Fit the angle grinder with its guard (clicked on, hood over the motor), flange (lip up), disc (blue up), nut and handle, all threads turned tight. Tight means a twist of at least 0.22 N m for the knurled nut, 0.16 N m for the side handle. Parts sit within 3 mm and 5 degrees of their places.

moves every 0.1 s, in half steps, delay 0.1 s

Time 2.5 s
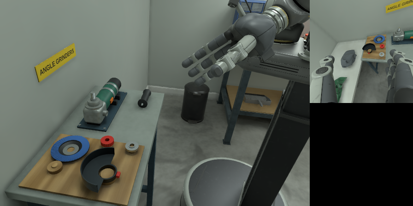C532 R531549367421553468493544590152t500408676i530590678m500590678r470590678e605432443

hold
Ri500503499r500503499
Ri500513494r500513494
Ri500520490r500520490
Ri500528483r500528483
Ri500522485r500522485
Ri500512491r500512491
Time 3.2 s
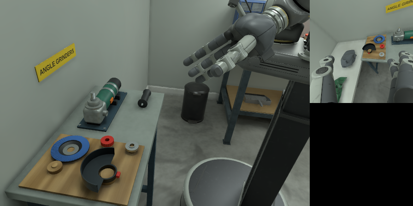C532 R531549367421553468493543590152t500408676i530610669m500590678r470610669e605432443

Ri500506494r500506494
hold
Ri500503497r500503497
Ri500503497r500503497
R499502496498500498500i500503497r500503497
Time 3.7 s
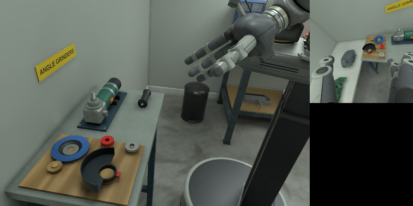C532 R531549367421553468493543590152t500407676i530620661m500590678r470620661e605432443

R494506487497500495500i500503497r500503497
R489512480497498493500i500503497r500503497
R487516471495498491500i500503497r500503497
R483520467494498487500i500503497r500506495e479508478
R478524462494498485500i500503497e478510472
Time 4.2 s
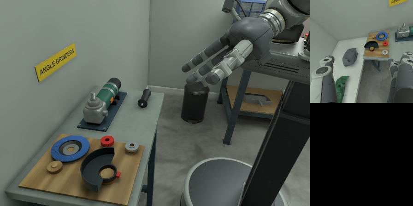C532 R529552361425557466495547588152t500407676i530618663m500590678r470618663e601433440

R475528457492498485500i500504497r500508493e473512467
R471534457493498483500r500503497e467516464
R465538456495496483500e466520460
R461542457495496481500i500505496e465522456
R456546458495498481500i500505496e465526452
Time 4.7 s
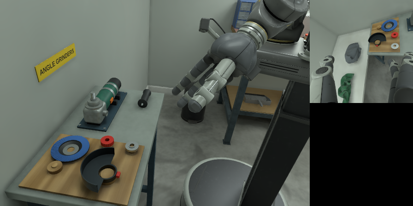C532 R520562349436566461502552585152t500407676i530620661m500590678r470624657e593437430

R454550462499498482500i500504496e466530448
R450552469501498482500e468534446
R447552477503498482500i500503497e471536444
R446554485507498485500i500503497e473540443
R445554491509498485500e477544441
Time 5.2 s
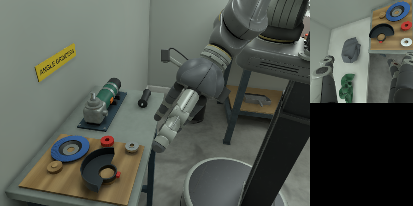C532 R508575341447575461509551586152t500407676i530621660m500590678r470624657e584446415

R444550497510498488500
R444546505514498490500
R447542512518498491500i500503497e493548442
R451534516519498493500e497550445
R452528518521500495500e500548449
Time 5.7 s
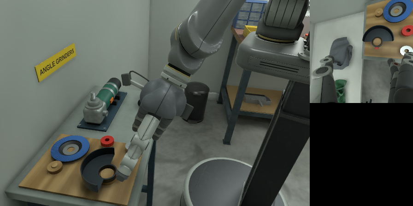C532 R491590341458586472513537592152t500407676i530620661m500590678r470624657e579459399

R454520521523500498500i500503497
R458514521522500500500
R462508520522500502500i500503497
R466500519522500504500i500503497
R471496515520500503500i500503497
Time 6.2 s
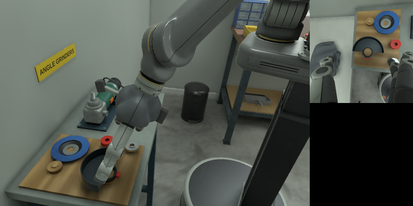C532 R479595348460591491513516598152t500407676i530618663m500590678r470624657e580472386

R476494512518500503500i500503497
R480494511515502505500i500504496
R485492508512502504500
R491492507510500504500i500506495
R493494505
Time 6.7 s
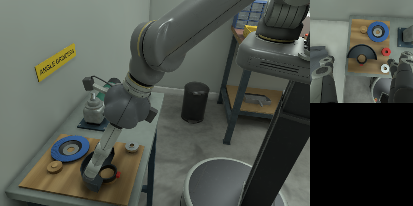C532 R474593351457590504514502599152t500407676i530615665m500590678r470624657e582480380

R497498504502500500500
Ri500505496
R500500500i500505496
Ri500505496
Ri500504496
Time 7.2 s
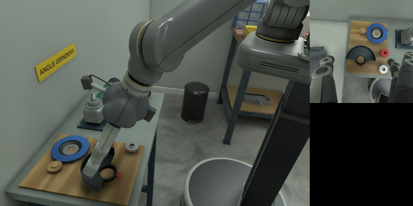C532 R473593351457590506514500599152t500407676i530621660m500590678r470624657e582481379

R500504500i500503497
R498514500
R496530499500502502500
R494552501
R494566501502502500500
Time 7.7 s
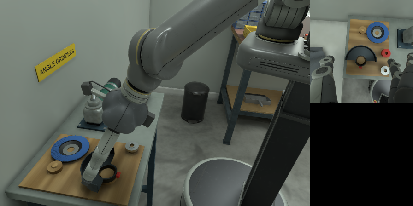C532 R472598351456590506514500599152t500407676i530624657m500590678r470624657e581483378

R496566501
R498556502500502500500
R500538502
R502522502
hold
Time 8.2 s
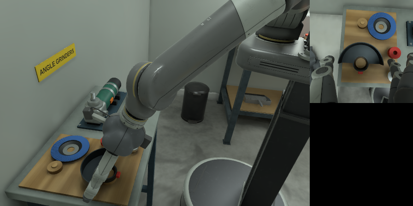C532 R471613351457590508516499599152t500407676i530624657m500590678r470624657e578494374

R500500500
hold
hold
Rt500507500m500493500
Rt500512500m500488500
Rt500511500m500489500
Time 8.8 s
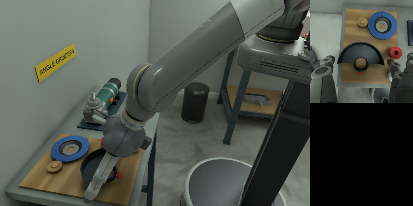C532 R471613351457590507516499599151t500411677i530624657m500586679r470624657e578495374

Rt500509499m500490499
Rt500508499m500489499
Rt500507500m500490500
Rt500503500m500499500
Rt500510503i500497503m500476502r500497502
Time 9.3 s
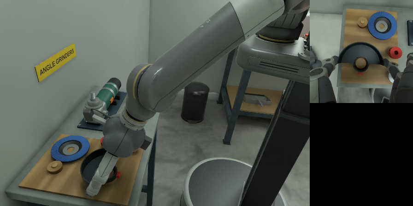C532 R471613351457590507516499599127t500423676i530624657m500573678r470624657e578495374

Rt500529504i500493506m500448497r500493506
Rt500546501m500426486r500492506
Rt500547501i500492506m500429486r500492506
Rt500550498i500492506m500426483r500492506
Ri500492506r500492505
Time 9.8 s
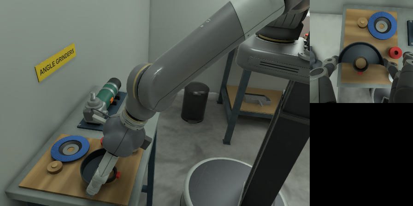C532 R471613351457590507516500599123t500424677i530616664m500570678r470615664e578495374

Ri500492505r500492505
Rt500548498i500492505r500492505
R500500500i500492505r500492505
Ri500492505r500492504
Ri500493504r500492504
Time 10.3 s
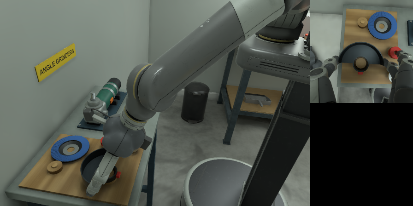C532 R471613351457590507516500599123t500425676i530604672m500571678r470603672e578495374

Ri500496502r500493504
hold
Ri500498501
R500498500
R500494500
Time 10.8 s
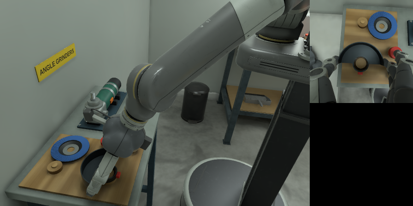C532 R471613351457590507516499599122t500425676i530598675m500570678r470595676e578495374

R500484500
R499468504500504502500
R498450512500514502500
R493438527500526500500
R485432544500538500500
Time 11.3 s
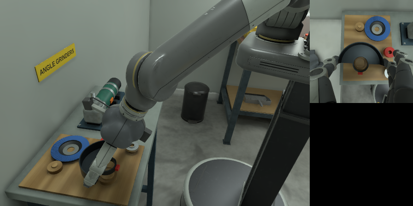C532 R471605353457590510523500597122t500425676i530598676m500570678r470595676e580492375

R480438558500546500500
R477448563500550500500
R477460565500550498500
R477468565500550498500
R477472565500548500500
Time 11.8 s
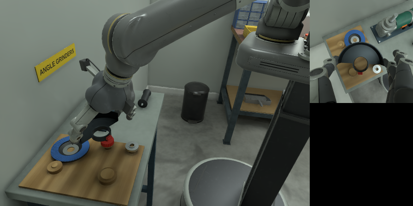C532 R465590370466590527564500577122t500425676i530598676m500570678r470595676e578490376

R477474563502548500500
R477478563502548500500
R477480565500550500500
R477482567500550500500
R476484571500548500500
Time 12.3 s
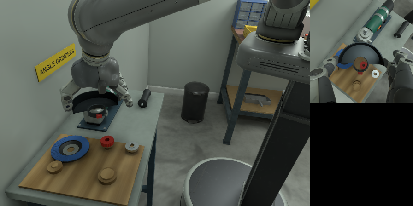C532 R459584388483590540592500539122t500425676i530598676m500570678r470595676e566495381

R473486575500548500500
R470488580500548500500
R472494585500546498500
R474504583500540498500
R479516565500528500500
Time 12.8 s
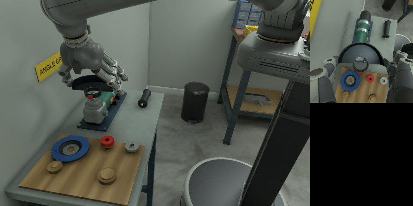C532 R452582410503590544600499494122t500425676i530598676m500570678r470595676e548500393

R488534533500514502500
R497538508
R500532500
R500520500
hold
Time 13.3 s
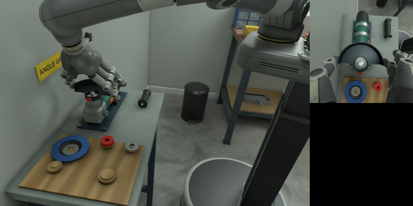C532 R450590416507590543599500484122t500425676i530598676m500570678r470595676e541506399

hold
hold
hold
R502500500500500498500
R502504498502500498500
R500510498504500499500
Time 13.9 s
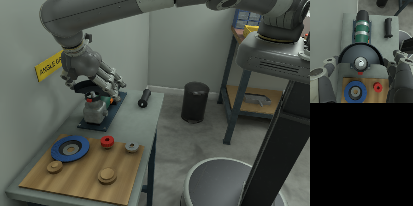C532 R450591416507590543599500484122t500425676i530598676m500570678r470595676e541507399

R500510500
R500508500
R502508500
R500510500
R500510500
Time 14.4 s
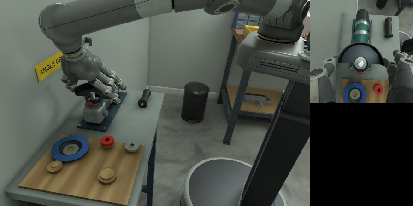C532 R450593416508589545599499484122t500425676i530598676m500570678r470595676e540510399

R500508500
R502508500
R502508500
R500510500
R500510500
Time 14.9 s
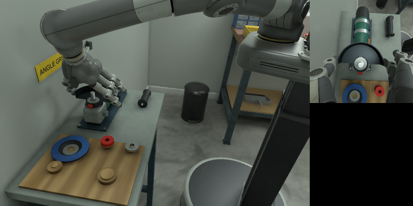C532 R450596416508589545599499484122t500425676i530598676m500570678r470595676e540511399

R500514500
R500518500
R502522500
R502526500
R502530500
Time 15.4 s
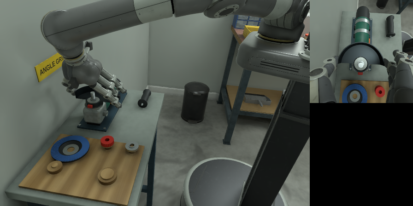C532 R450596416507589545599500485122t500425676i530598676m500570678r470595676e540512399

R498502500500500500500
R500500500
R500502500500500500500
hold
hold
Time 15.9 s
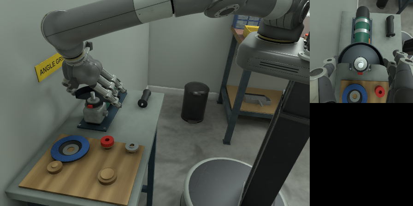C532 R450597416507589545599500485122t500425676i530598676m500570678r470595676e540511398

hold
R500500498
R500496498
R500494500
R500492500
hold
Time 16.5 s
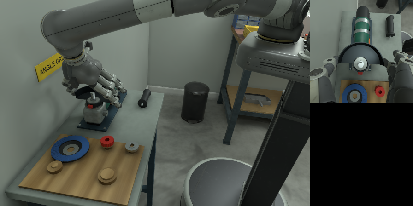C532 R450596416507589545599500484122t500425676i530598676m500570678r470595676e540511398

hold
hold
R502498500
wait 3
Rt500529502m500453497
R500494500t500505501m500492501
R500492500t500499500m500501500
R500492500500500500500t500498500m500502500
Rt500497500m500503500
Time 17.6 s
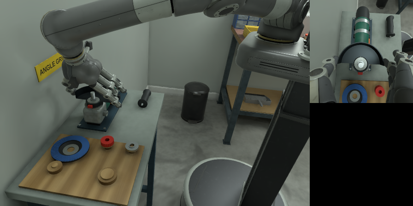C532 R450596416507589545599500484127t500423676i530598676m500573678r470595676e540511398

Rt500494500i500505497m500507500r500505497
Rt500494500i500515491m500507500r500517491
Rt500497500i500520487r500520488
Rr500516490
Ri500513490r500512491
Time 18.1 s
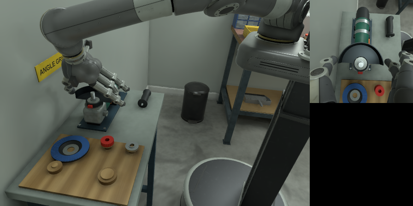C532 R450595416507589545599500484141t500417676i530613666m500581678r470612667e540511399

R502498500i500509493r500510492
R502490500r500508493
R500478500
R500466500i500501499
R500462500
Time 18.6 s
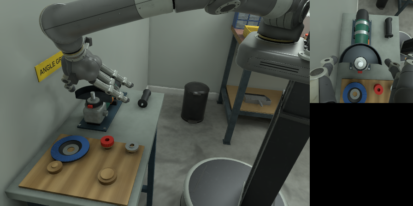C532 R450592416507589545599500485141t500417676i530624657m500581678r470624658e541509398

R500470500
R500482502
R500492502i500502498
hold
hold
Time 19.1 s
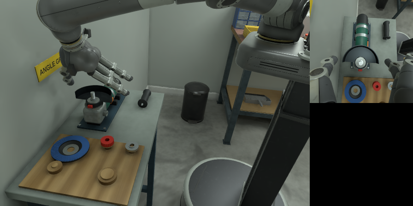C532 R450586416507589545599500484141t500417676i530623659m500581678r470624657e541506399

R503498496500498500500t500507500i500502498m500493500
R507498493500494500500t500512500m500488500
R517498485500490500500m500488500
R526500478500484500500t500508500m500488500
R529504472500476500500t500505500m500488500
R534506469502472500500t500505500m500488500
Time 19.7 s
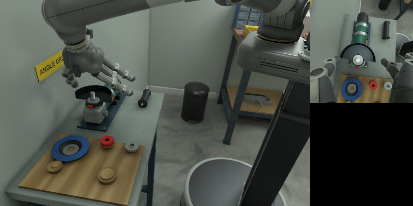C532 R453586413504589545600500492116t500428676i530622659m500568678r470624657e546503394

R534506469502468500500t500506500m500488500
R536506469500466500500t500508499m500488500
R533506471500466500500t500509500m500488500
R533508473502464500500t500509500m500488500
R531508475502464500500t500509500m500488500
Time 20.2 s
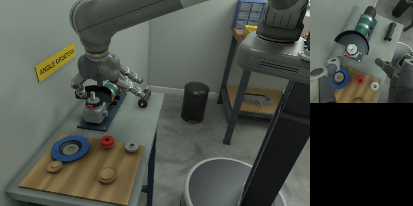C532 R462588404490589544597500523089t500437676i530622659m500549678r470624657e563496382

R529506474502466500500t500509500m500495500
R526506476500466500500t500509500m500495500
R528508476500464500500t500511500m500496500
R528510478502464500500t500512500
R528510476500466502500t500512500m500498500
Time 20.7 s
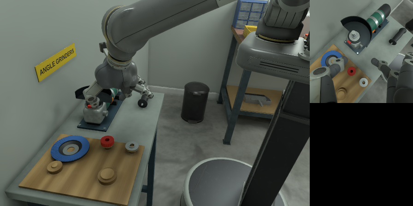C532 R470591397475589539583499556066t500449676i530622659m500539678r470624657e578489377

R526510476500466502500t500509499i500501499m500484497r500498502
R526510478500464500500t500503500i500503497m500499500r500501500
R528510478500464500500t500508498i500502498m500491498r500499501
R528510476500466500500t500501500i500504496m500508501r500501499
R528512476500466500500m500506501
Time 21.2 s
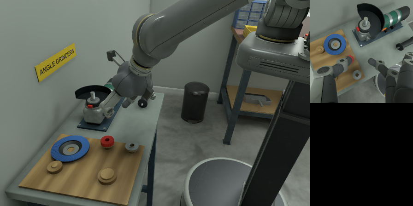C532 R477594391462588528559500581046t500461676i530621660m500531677r470625657e588481377

R528514476500464502500r500503497
R528516476500464502500i500503497
R529518474500466500500
R529522474500468500500
R526524476500472500500i500503497r500504496
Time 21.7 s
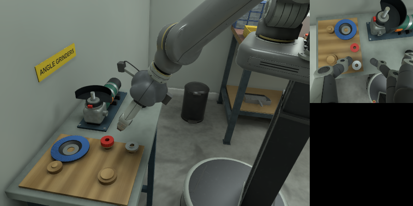C532 R484597384454588515532500595051t500462676i530621660m500536678r470622659e591473381

R524524480500476500500
R519522485498482500500
R510518491498488500500i500503497
R504514499500492500500
Ri500503497e496502499
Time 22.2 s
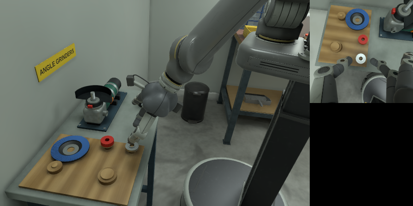C532 R490604378452588504508500600051t500462676i530619662m500536678r470622659e588469385

Ri500503497
Ri500503497
R500500500
hold
R498506500
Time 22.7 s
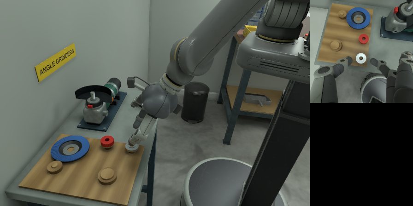C532 R490605378452588503507500600051t500462676i530616664m500536678r470622659e587469385

R496516501i500506495
R493530503
R492540501
R492544501498500500500i500505496
R496544501i500505496
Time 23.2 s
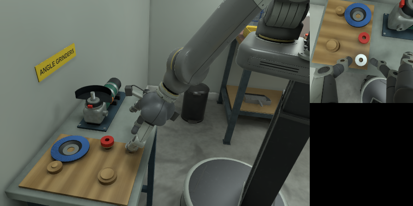C532 R489613378452588503507500600051t500462676i530618663m500536678r470622659e583473383

R498532502i500505496
R500520502i500504496
R502508498
Ri500503497
hold
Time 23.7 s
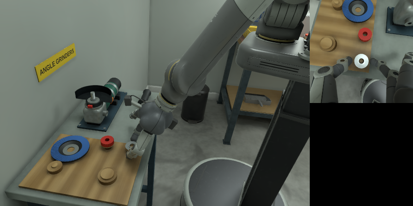C532 R488619378452588503507501600051t500462676i530621660m500536678r470622659e578478383

Ri500503497
R500500502t500504500i500503497m500496500r500503498
Rt500512500m500488500
Rm500488500
Rt500504500m500498500
Rt500503499i500503497m500494498r500499501
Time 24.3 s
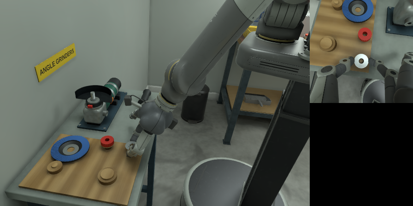C532 R488619378452588503507501600038t500469676i530621660m500529679r470624657e578478383

Rt500508497i500499501m500485494r500493506
Rt500513496i500495504m500477492
Rt500513496i500493506r500492506
R500498500t500514495i500492506m500478493r500492506
Ri500493505r500492506
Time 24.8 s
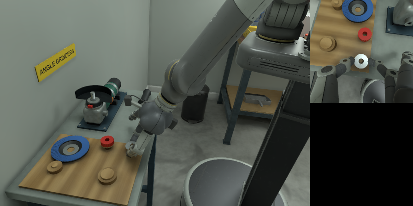C532 R488619378452588503507501600035t500469676i530616664m500528677r470618663e578478383

Ri500495503r500492505
Rt500514496r500492505
Ri500501499r500492505
Rr500492505
R500498500r500492505
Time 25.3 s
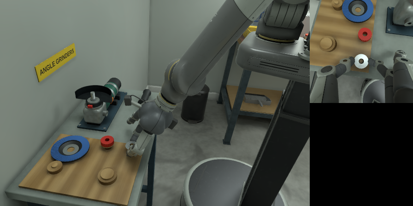C532 R488619378452588503507501600035t500469675i530603673m500528677r470605672e578478383

R500490500
R500476500
R497456504
R492438509r500500499
R483426519e526462516
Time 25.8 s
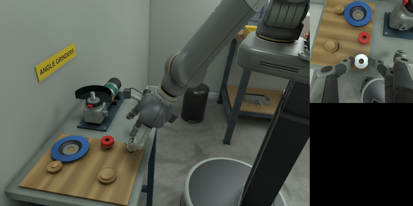C532 R488612379452588503507501600035t500469675i530603673m500528677r470598676e580474384

R471420530e516462525
R459424540r500497501e498462536
R449434552e481466541
R442444557e470472544
R439452561e464478545
